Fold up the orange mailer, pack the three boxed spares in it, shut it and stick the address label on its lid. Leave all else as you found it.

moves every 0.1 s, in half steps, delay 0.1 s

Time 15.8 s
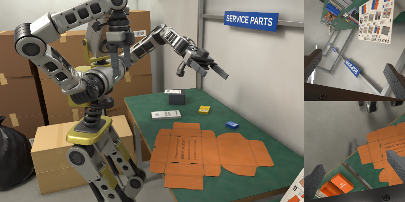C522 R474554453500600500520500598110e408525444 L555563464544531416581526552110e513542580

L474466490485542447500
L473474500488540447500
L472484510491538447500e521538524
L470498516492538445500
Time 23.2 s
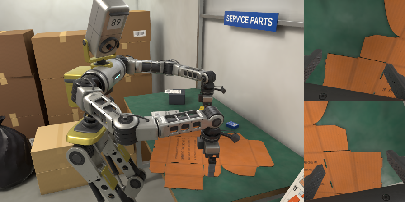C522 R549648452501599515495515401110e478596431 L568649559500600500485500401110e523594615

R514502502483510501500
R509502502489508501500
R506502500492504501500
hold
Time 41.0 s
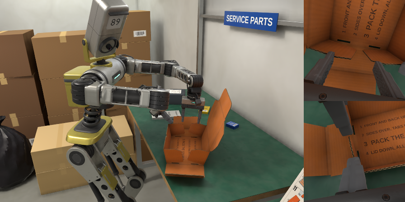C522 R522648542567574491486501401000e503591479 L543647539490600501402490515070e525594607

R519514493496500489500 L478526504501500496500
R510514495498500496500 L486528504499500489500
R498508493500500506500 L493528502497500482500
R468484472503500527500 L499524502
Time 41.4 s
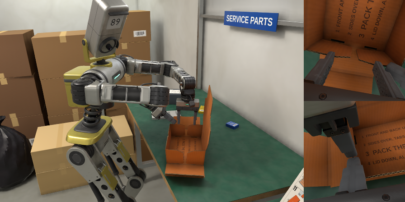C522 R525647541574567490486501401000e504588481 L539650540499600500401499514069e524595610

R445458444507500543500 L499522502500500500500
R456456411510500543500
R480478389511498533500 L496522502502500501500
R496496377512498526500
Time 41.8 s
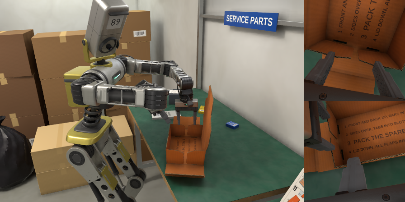C522 R517641527554584494486502401000e501584464 L540650540503600498401503514069e524595611

R502502374511498523500 L496522502502500501495
R504502374510498522500
R504500374510500522500
R503500375511500521500
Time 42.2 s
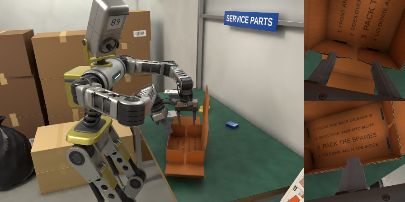C522 R517641501539592502487508401000e481582433 L540650540503600499401503514063e524595611

R506500375511498521500
R507504376511498521500
R510508376514496520500
R513514379518496519500
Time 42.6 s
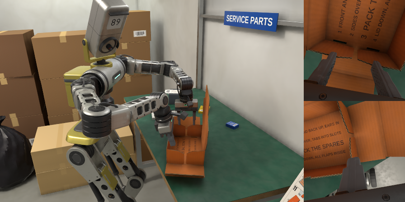C522 R518641474524596511486515402000e457582417 L540650540503600499401503514063e524595611

R515520380521494518500
R518522383522494517500
R519528387522494517500
R521556412524496513500e519516506
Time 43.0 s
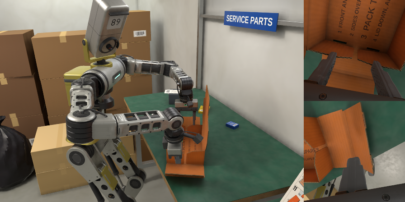C522 R521645449511595528486529405000e446584414 L540650540503600499401503514063e524595611

R519578442524496505500e532524509
R512560471514498502500
R506524490
hold
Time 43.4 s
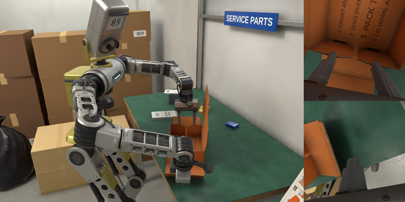C522 R524657438506591541487542410000e451588415 L540650540503600499401503514063e524595611

hold
R502524515518500497500
R504544535537500495500
R506544548534500495500
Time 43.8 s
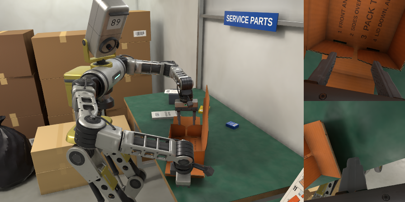C522 R524660440507587549487549414000e452590416 L540650540503600498401503514063e524595611

R508528555522500496500
R511516557
R510508552504502498527
R511480542499508492500
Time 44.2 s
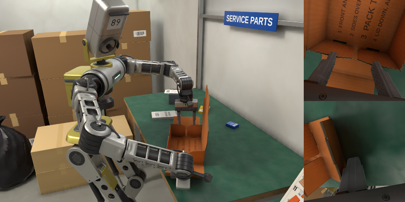C522 R526665452509579560489561422000e454596417 L539650540503600499401503514063e524595611

R514454533497514482540
R514446539496518478518
R513446549497516479500
R511454557499514483500
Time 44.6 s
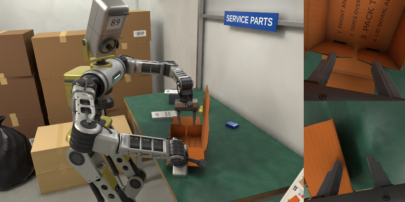C522 R528657459525578557488561421044e448592415 L539650540503600499401503514063e524595611

R513464564499510489500
R513474570497506495500
R513482570494502498500
R517496565489500501500
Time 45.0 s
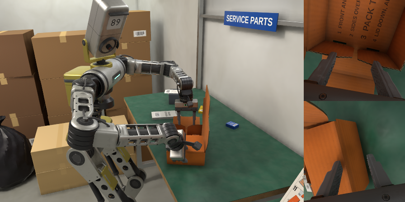C522 R530649472534577554488560421045e447590414 L539650540503600498401503514063e524595611

R518510561482500503515e561490519
R513518549469498505500e571480525
R508518531457500507508e574476531
R505522515448502505500e572482534 Le500502497
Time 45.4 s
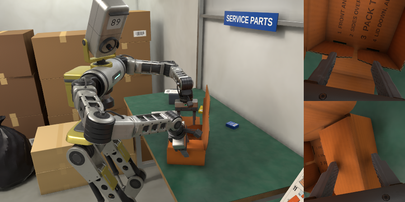C522 R533650484532586540488546412064e458588418 L539650540503600498401503514063e524595611

R503526508446502501493e571490541
R502532501449502498500e564490540
R498538493450502493483
R499542480452502485500
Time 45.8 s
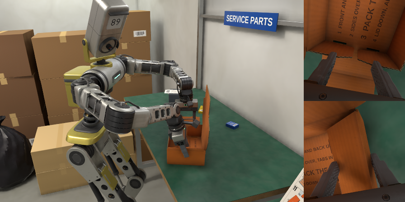C522 R533656484532595503485509401046e473584426 L539650540503600498401503514063e524595611

R497544482460498479500
R500532473475498480500
R502514470488498484472
R504504474
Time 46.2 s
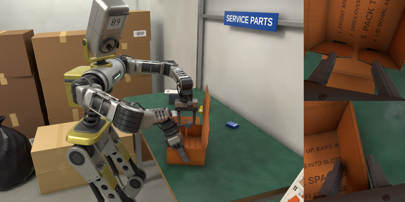C522 R533662481546587482486487402033e479587431 L539650540503600498401503514063e524595611

R503504484
R504504493496500499500
R504506493
R504514493
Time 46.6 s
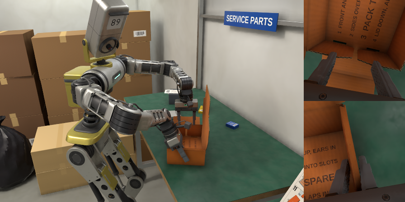C522 R533661479547586482486487402017e477587429 L539650540503600498401503514063e524595611

R504526493
R502538491
R501546493
R502546494
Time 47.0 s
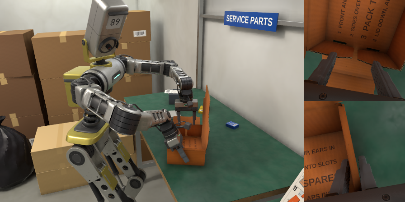C522 R533662479547586481485487402017e477588429 L539650540503600498401503514063e524595611

R504542495497498497510
R505540494497498495503
hold
hold
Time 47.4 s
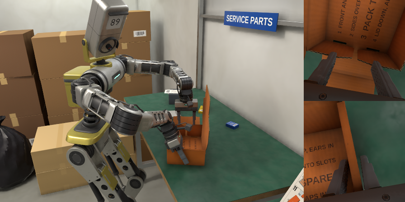C522 R533664479544588482486486402021e478588430 L539650540503600498401503514063e524595611

hold
hold
hold
R513510498513500488500 L490484518500488506492
R514492502526498486500e461496469 L485456538499472510478
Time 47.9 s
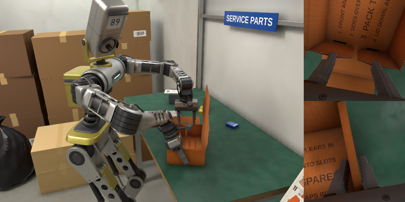C522 R533664479544588483487487402021e478588430 L539650540502600498401503513062e524595611

R517488499519498485500 L495458557492452509500
R510496498506500490479 L505484573488436511486
L508500584488430511500
L508502582488428511486
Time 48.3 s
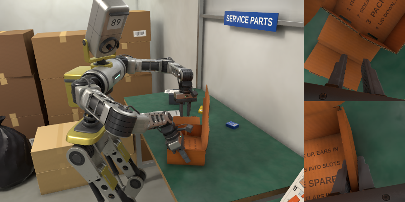C522 R534662480549587493487499401009e473587426 L538644554496600492403494475026e520593624

L510504580488428511500
L510506580487430512488
L512512574485430514500
L514520563485430517500
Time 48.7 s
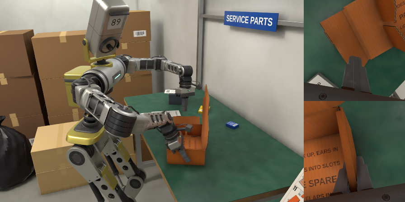C522 R535662480549587493487500401009e473588426 L540644571495598480430482431000e509594643

R501500498500500500500 L514536547483432520500
L513552530479436521500
L511566512472448523500
L510570495466462521500
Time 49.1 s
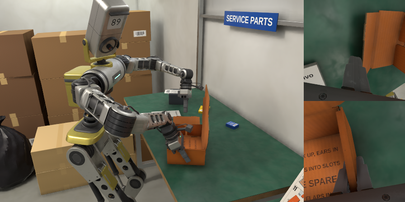C522 R535662479549587493487500401009e473587426 L543653580495593463474463411000e498595652

L502562467461478514500
L495546442465492507500e502532489
L491528431477500501500e516526479
L493512435491500498527e518518479
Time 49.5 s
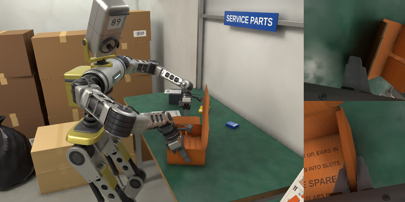C522 R535662479549587493487500401009e473587426 L543665571492580440490440421000e496602653

L498480451498494490500e508500494
L502452462497486482530e498482509
L502446459496484478500
L497446452496484478500
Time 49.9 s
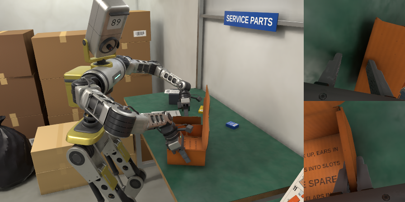C522 R535662479549587493486499401009e473587426 L543659562503578438490438422044e498602651

L493454444496486483500
L492462437499490489500
L491470434504496493500
L493480432507498495500
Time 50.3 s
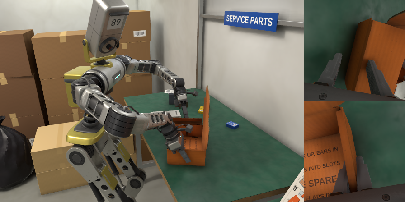C522 R535662479549587492486499401009e473588426 L541650550517576438490439422045e500601650

L496496432510500498500
R499500504 L500510436515500498515
L501516453531500495500
L499516470545500494508e557486414
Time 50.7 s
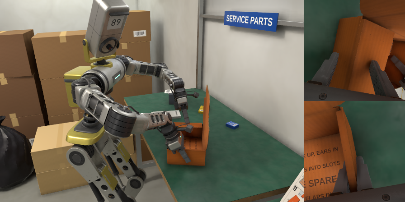C522 R535662479549587493486499401009e473588426 L541650536519582446489447416060e510604638

L499520483550498491500e552480410
L499526492550498485493
L500532500550498483500
R502500501500498497500 L500534506547498480483
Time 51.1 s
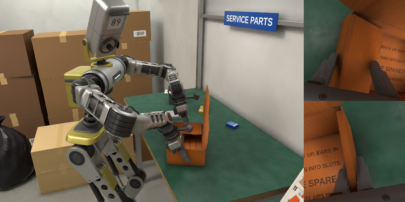C522 R534662479548587493486499401009e473588426 L541654533527594478487481403057e520601619

L501542517542498473500
L501544520531502468500
L506532527518502473500
L509514526507502483472
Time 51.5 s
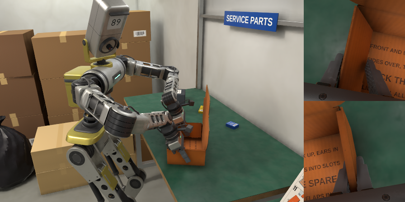C522 R535662479549587493487500401009e473588426 L541661536546589504487511402041e524601606

L510504522502500491500
L503502508
L503502505
hold
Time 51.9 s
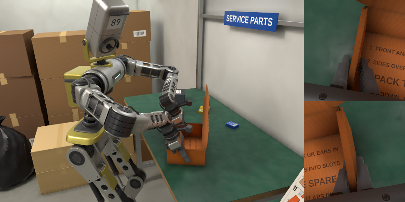C522 R535662479549587493486500401009e473588426 L542661539551586503486511402018e523602608

L503512505
L503522505
L503534505
L502542504
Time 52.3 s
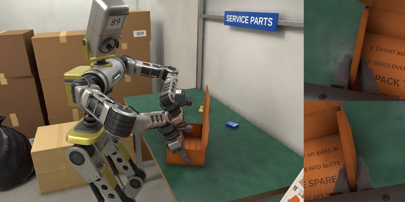C522 R534662479549587493486500401009e473588426 L542662539551586503487511402017e523602608

L502542504
L503538503504502495510
L504534501504502493504
L506530502
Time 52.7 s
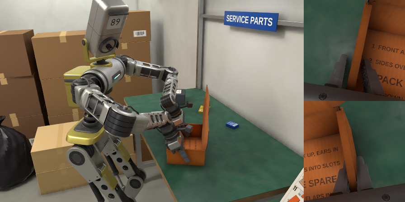C522 R534662479549587493486500401009e473588426 L542664539548588505487513402027e523603607

hold
hold
hold
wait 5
R496474499502498507510 L508506499487500491503e497500519
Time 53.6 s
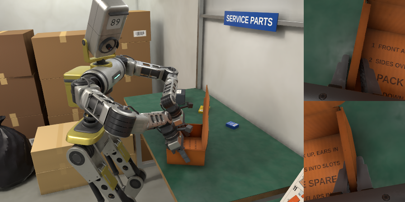C522 R534662479549587493486500401009e473588426 L542664539547588505486514402021e523603607

R486450501502500515519 L505482497476500495506
R479434503504500522500 L497448500480500504500
R477436501503500524500 L482418500490500518503
R479436503504500525500 L473404500498500530500
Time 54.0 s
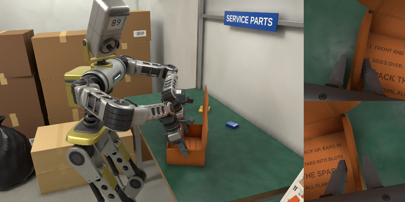C522 R531652480538592494486499401028e472582425 L541657539543590495486501401030e523601613

R482438503503496524506 L470408511502500534519
R490438496501470517500e485466492 L469442547503496527500
R499440489501444508503e474468488 L467482586503492518518
R503438487499432504500e469478484 L466502606501490514500
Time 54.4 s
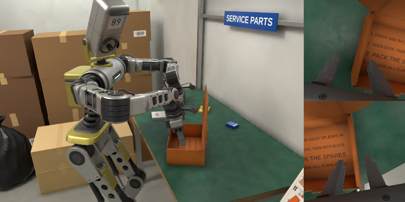C522 R528638479525597500500500400037e470575425 L535641546524597497488500401063e523592617

R502440486499428504504e474486488 L466504609501490514518
R503440484499426504500 L467502607501490514500
R505440483499426504503 L466504609501490514517
R510442482499428504500 L466506609502490513500
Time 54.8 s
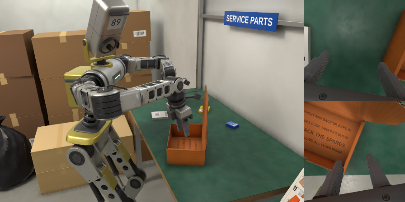C522 R529625476519597511550500414044e465571422 L527642569514599498495499400099e512591639

R521448479500428503503 L467510607501490511508
R542460473499428502500 L468520603501492511500
R562470469497428503503 L470532601501492511500
R581480465497432503500 L472544593501492511500
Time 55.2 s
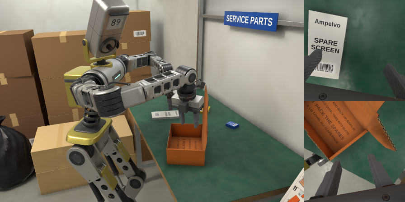C522 R535615471509598518587501450050e467569423 L520645591506600499502499400110e493589657

R588488463497438503500 L476548585501494508500
R563496473499458502500 L484534558502496504500
R526500488500482500500 L493514523
L499502502502500501500
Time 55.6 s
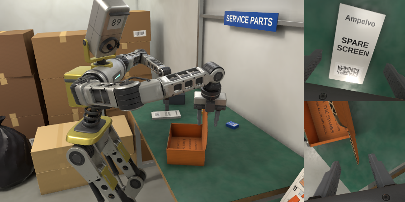C522 R550612465500598519599503486050e481569434 L516653606501600500506499400110e477585666

hold
hold
hold
hold
R499500502
